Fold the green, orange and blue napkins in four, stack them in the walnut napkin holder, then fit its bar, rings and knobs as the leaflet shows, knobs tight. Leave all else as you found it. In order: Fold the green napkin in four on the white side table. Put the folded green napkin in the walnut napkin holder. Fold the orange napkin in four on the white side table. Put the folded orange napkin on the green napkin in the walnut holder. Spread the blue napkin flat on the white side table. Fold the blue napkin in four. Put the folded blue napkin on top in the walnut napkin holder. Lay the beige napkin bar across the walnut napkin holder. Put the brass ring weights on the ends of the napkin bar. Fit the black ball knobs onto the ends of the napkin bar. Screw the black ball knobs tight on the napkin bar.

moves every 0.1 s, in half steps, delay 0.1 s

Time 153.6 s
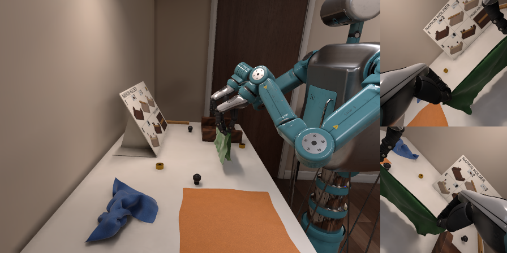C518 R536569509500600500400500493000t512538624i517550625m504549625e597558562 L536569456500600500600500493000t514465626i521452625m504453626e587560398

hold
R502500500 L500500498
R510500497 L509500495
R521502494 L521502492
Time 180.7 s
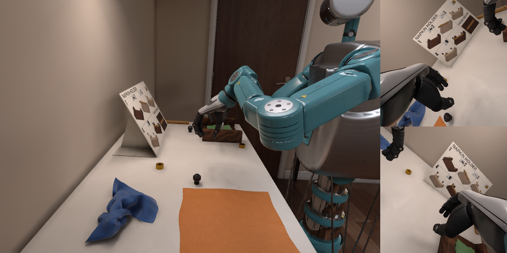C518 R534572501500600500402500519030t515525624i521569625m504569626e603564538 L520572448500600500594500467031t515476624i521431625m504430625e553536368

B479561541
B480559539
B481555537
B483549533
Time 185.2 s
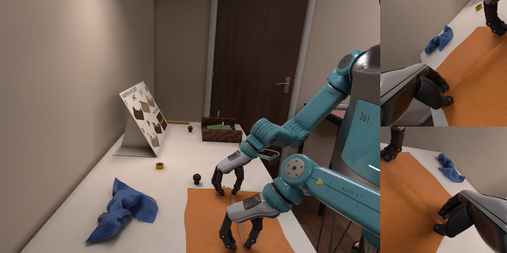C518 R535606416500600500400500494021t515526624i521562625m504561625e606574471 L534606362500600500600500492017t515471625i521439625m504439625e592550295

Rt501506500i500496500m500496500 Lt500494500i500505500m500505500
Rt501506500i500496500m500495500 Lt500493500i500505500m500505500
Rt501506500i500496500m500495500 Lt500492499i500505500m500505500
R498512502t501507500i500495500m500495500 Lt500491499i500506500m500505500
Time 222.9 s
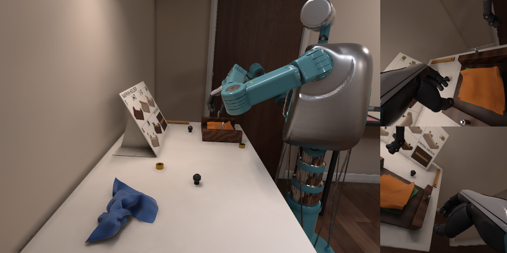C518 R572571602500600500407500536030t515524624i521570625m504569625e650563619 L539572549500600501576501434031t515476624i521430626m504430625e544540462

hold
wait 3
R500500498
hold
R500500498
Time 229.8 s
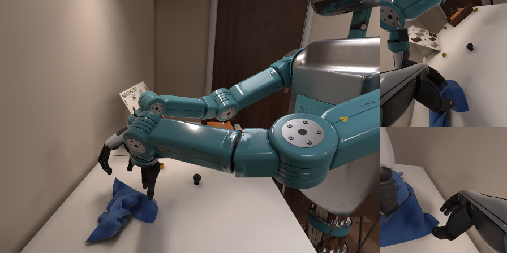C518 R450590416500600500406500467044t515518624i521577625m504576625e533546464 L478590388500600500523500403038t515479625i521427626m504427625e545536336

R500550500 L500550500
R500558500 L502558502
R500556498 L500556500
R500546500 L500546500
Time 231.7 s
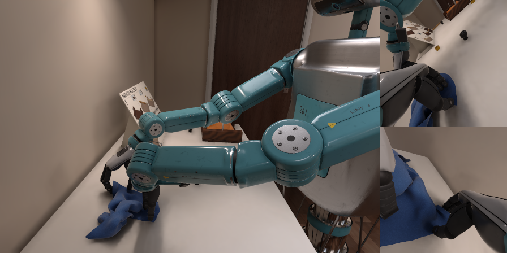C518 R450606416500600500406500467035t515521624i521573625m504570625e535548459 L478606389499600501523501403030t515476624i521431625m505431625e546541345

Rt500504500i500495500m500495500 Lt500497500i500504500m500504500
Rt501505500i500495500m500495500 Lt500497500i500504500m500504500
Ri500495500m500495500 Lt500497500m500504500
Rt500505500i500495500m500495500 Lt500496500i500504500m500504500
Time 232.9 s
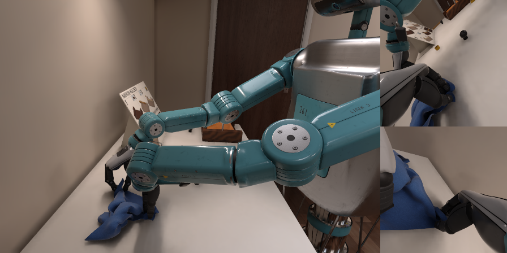C518 R450606415500600499406500467007t516533625i521557626m504552625e535548459 L478606389499600500523500403009t515468624i521444625m505444625e546541345

Ri500492498m500495499 Lt500494500i500504500m500504500
Rt499501499 Lt500494500i500505500m500504500
Rt500510497i499494498m500497498 Lt500493499i500505499m500504500
Rt501517494i499491496m500494497 Lt500492499i500506498m500505500
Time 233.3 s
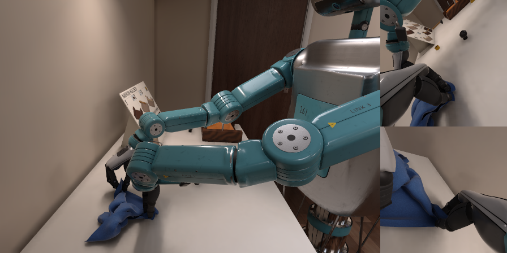C518 R450606415500600500406500467000t516535625i521550626m504549626e535548459 L478606388499600500523500403001t515464625i521448626m505448625e546541345

Rt501522493i499488495m501493497 Lt500493499i500503499m499500500
Ri499488495 Lt501488496i499507497m500502498
Lt502480493i499512496m500504497
Rm500493496 Lt502477491i498514494m501507496
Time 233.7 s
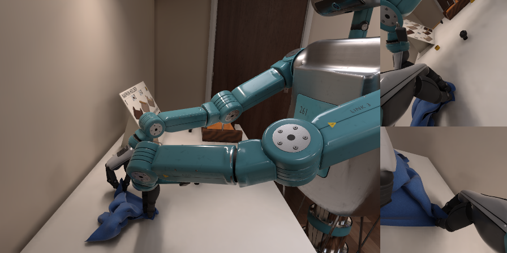C518 R450606416500600500406500467000t516537625i523550625m505548626e535548459 L478606388499600499523500403000t515464626i521449626m504449626e545541345

hold
hold
Lt503478492m500506497
hold
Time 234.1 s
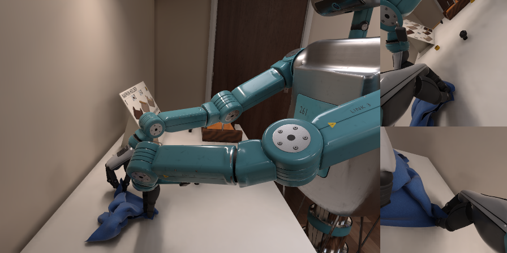C518 R450606415500600500406500467000t516537625i522550625m504548626e535548459 L478606388500600500523500403000t514463625i518449625m504450625e546541345

hold
R500508502 L500504498
R500498504500502500500 L500496498
R502480504500504500500 L500478498
R506460503500506500500 L500458498
R512440503500510500500 L502440496e498478464
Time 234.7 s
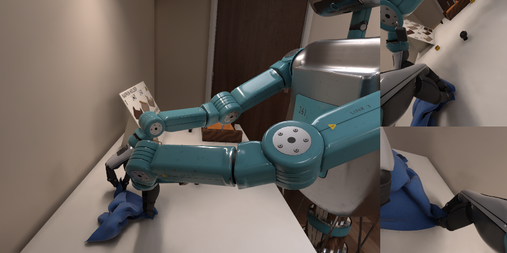C518 R450604416501600500405501468000t515539625i523550626m504546625e535549461 L478604388500600499523499403000t513463625i518449625m504450625e546541342

R516428506500518500500 L503428492500498500500
R520422506500526500500e498500522 L503422488
R525418507502530500500 L503418486500498498500
R529416509502532500500 L506416484500498498500
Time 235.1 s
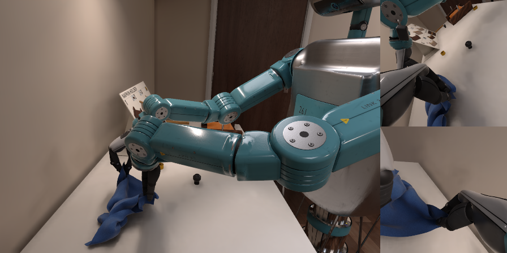C518 R454587417500600500401500483000t515539625i523550626m504546625e535550466 L478587386500600499524499403000t513463625i518449625m504450625e545535332

R531414509500534498500 L506414484502498500500
R531414509500536498500 L504414484502498500500
R529412509500536500500 L504416484500498500500
R529414509500536500500e476458498 L506416484500496498500
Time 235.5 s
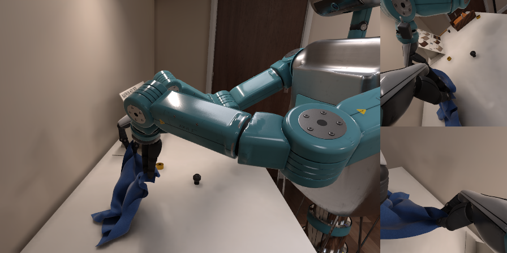C518 R460571419500600500400500505000t515539625i523550626m504546625e534548466 L479571383499600500525500403000t513463625i518449625m504450625e545530327

R531414507500534498500e467440507 L506414484
R531414509502534498500e467428509 L503414486500498500500e495452485
R529414509502534498500e470426503 L504416484500498500500
R528416505500532498500e468402517 L504420484
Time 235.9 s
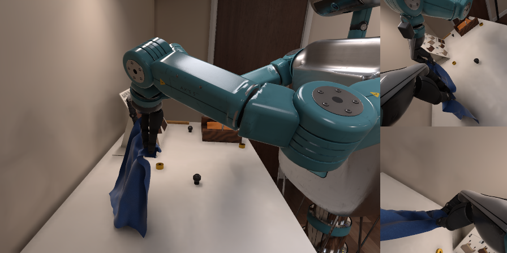C518 R467553421500600499405500530000t515540625i523550626m504546625e529538467 L480553380500600500527500404000t513463625i518449625m504450625e544521323

R526422505500530498500e468366535 L505428486500498498500
R523430510500530498500e479358534 L503432488
R523434512500528498500e494374522 L503436490500498500500
R519446508500522498500e501406506 L503448492
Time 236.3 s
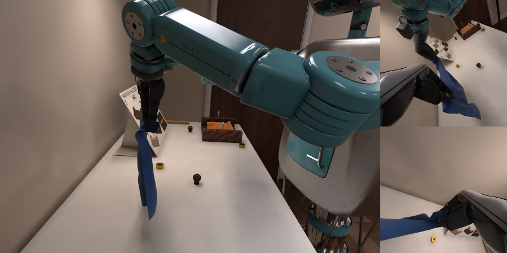C518 R472537422499600500414500551000t515540625i523550626m504546625e523513472 L481536377500600500529500404000t513463625i518449625m504450625e544512322

R514462505500516498500e506434503 L503464492
R506480503500510498500e506464503 L500482496
R500490502
hold
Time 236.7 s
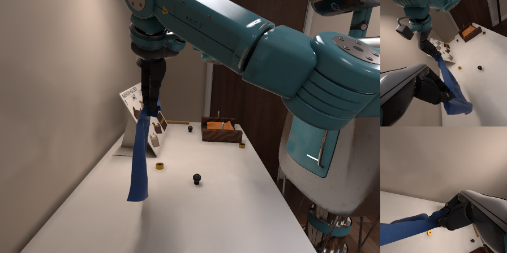C518 R476528423500600500421500562000t515540625i523550626m504546625e524498473 L481528376500600500529500404000t513463625i518449626m504450625e543507323

L500500500
hold
hold
hold
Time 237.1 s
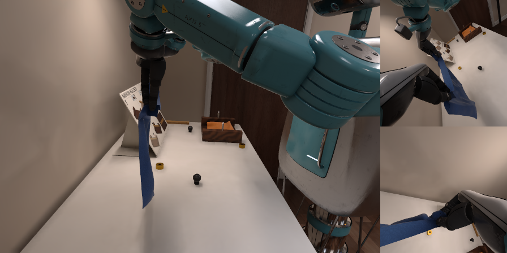C518 R475528423500600500421500562000t515540625i523550626m504546625e524498472 L481528376500600500529500404000t513463625i518449626m504450625e543507323

hold
hold
hold
hold
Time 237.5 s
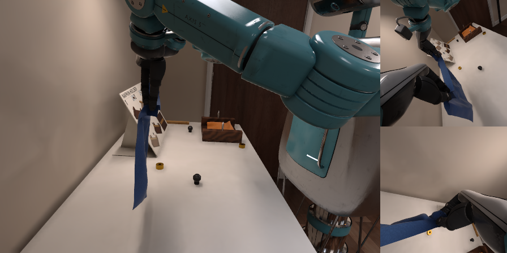C518 R475528423500600500421500561000t515540625i523550626m504546625e524498472 L481528376500600500529500404000t513463625i518449626m504450625e543507323

hold
hold
hold
hold
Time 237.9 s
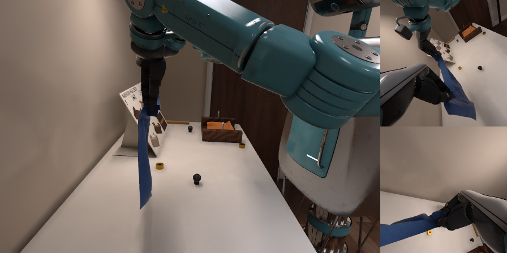C518 R475528423500600500421500561000t515540625i523550626m504546625e524498472 L481528376500600500529500404000t513463625i518449626m504450625e543507323

hold
hold
hold
hold
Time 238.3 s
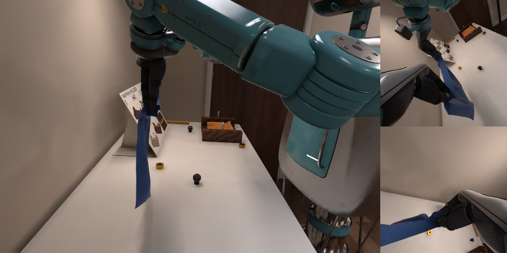C518 R475528423500600500421500561000t515540625i523550626m504546625e524498472 L481528376500600500529500404000t513463625i518449626m504450625e543507323

hold
hold
hold
hold
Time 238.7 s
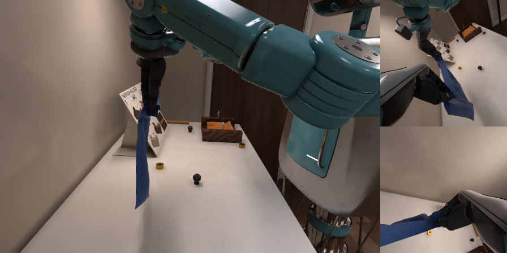C518 R475528423500600500421500561000t515540625i523550626m504546625e524498472 L481528376500600500529500404000t513463625i518449626m504450625e543507323

hold
hold
hold
hold
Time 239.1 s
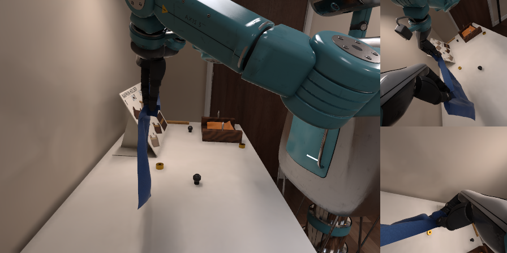C518 R475528423500600500421500561000t515540625i523550626m504546625e524498472 L481528376500600500529500404000t513463625i518449626m504450625e543507323

hold
hold
hold
hold
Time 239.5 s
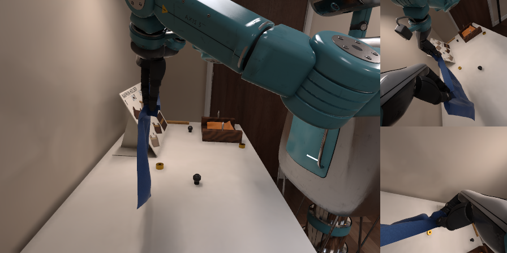C518 R475528423500600500421500561000t515540625i523550626m504546625e524498472 L481528376500600500529500404000t513463625i518449626m504450625e543507323

hold
hold
hold
hold
hold
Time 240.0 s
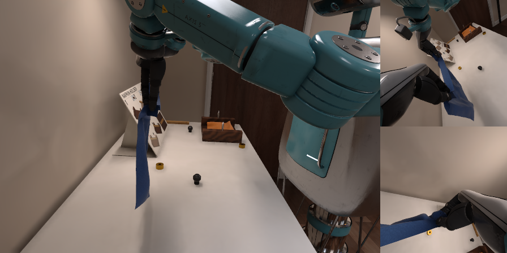C518 R475528423500600500421500561000t515540625i523550626m504546625e524498472 L481528376500600500529500404000t513463625i518449626m504450625e543507323

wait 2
B499498499
B495492497
B489483495
B482473491
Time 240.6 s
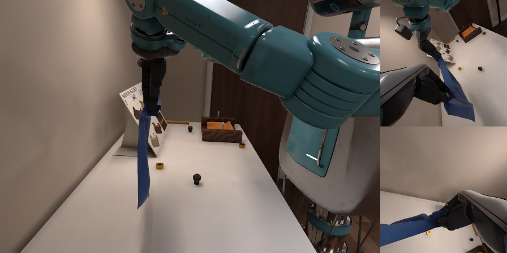C518 R476528426501600500421500562000t515540625i523550626m504546625e524498474 L482528378500600500529500404000t513463625i518449626m504450625e544507324

B476464488
B472456486
B468451484
B466449483
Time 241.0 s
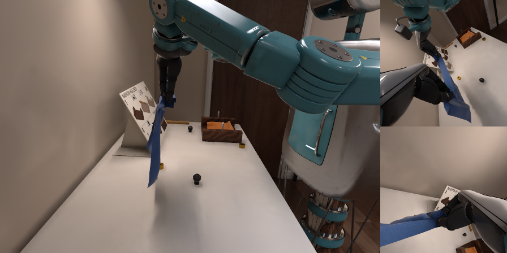C518 R486528450500600500424500565000t515540625i523550626m504546625e535498494 L490528402500600500525500403000t513463625i518449626m504450625e549507343

L502498500 B465448483
B466448483
B468451484
B471456485
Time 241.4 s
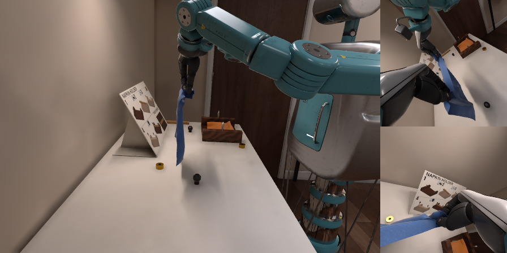C518 R501528482500600500427500569000t515540625i523550626m504546625e552498523 L503528434500600500520500402000t513463625i518449626m504450625e558507372

B475462487
B480470490
B487480493
B493490496
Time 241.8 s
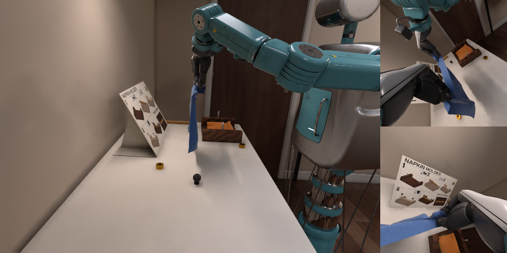C518 R512528503500600500430500571000t515540625i523550626m504546625e565498544 L512528456500600500516500401000t513463625i518449626m504450625e566507393

hold
hold
hold
hold
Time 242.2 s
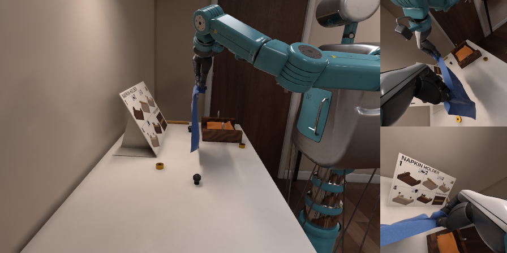C518 R513528504500600500430500572000t515540625i523550626m504546625e568498547 L512528457500600500516500401000t513463625i518449626m504450625e567507396

hold
R492508497500498500500 L494508499500498500500
R482518494e500500496 L486518497
R467532493500496500500e499494488 L475532493500496500500
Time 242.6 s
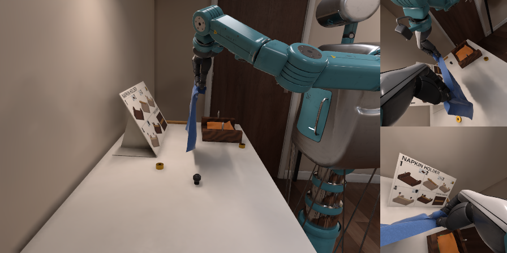C518 R511530504501600500430500571000t515540624i523550626m504546625e567498546 L511530457500600500517500401000t513463625i518449626m504450625e567508396

R455542492500492500500e500492484 L467544493500492500500
R451556489500490500500e496506478 L465556492500490500500
R453564487500492502500 L467566491500492500500
R471570489500494502500 L481568492500494502500
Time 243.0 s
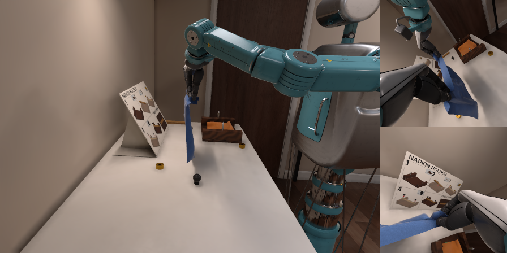C518 R503539503501600500426500568000t515540624i523550626m504546625e567498543 L505539455501600500522500402000t513463625i518449626m504450625e566511398

R493570493500494502500 L500570496500494502500
R520566496 L524566498
R540562498 L544562498
R556558500e504526537 L556558500
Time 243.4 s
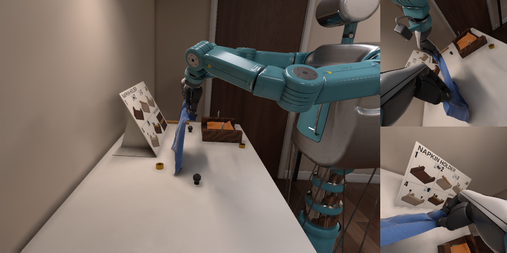C518 R503554501500600500424500565000t515540624i523550626m504546625e566505543 L507554455500600500525500403000t513463625i518449626m504450625e568520395

R564554500e505524535 L564554500
R566554500e505526529 L566552500
R564554500 L566554498
R562554500 L564556498e532528459
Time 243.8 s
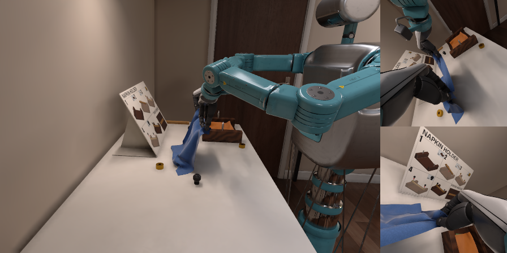C518 R517566501499600500424499565000t515540624i523550626m504546625e567511550 L520565454499600500525500403000t513463625i518449626m504450625e574529384

R562556500 L562556500
R562558500 L560556500
R562558500 L562558500
R562558500 L562558500
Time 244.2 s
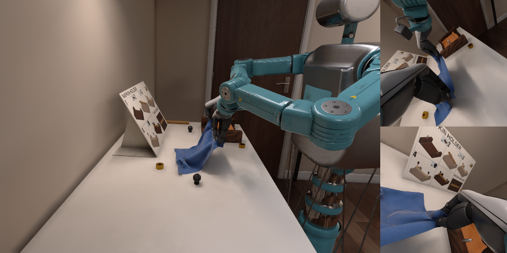C518 R530578501500600500424500565000t515540624i523550626m504546625e569519554 L534578454499600500525500403000t513463625i518449626m504450625e581536376

R562558500e508532505 L562558500
R560558500e508532503 L560558500
R560558500e510536501 L560558500
R560558500e510540499 L560558500
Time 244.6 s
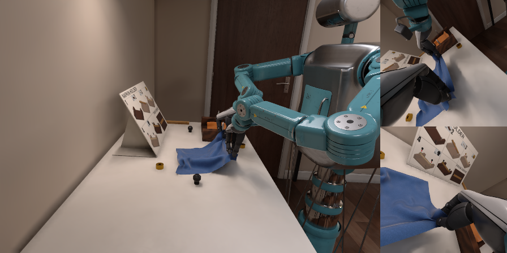C518 R543590501500600500424500565000t515540624i523550626m504546625e571526555 L547590454499600500525500403000t513463625i518449626m504450625e589542371

R558554500e510538497 L558554500
R552548499 L552550499
R544540500 L544544500
R532530501 L532534499
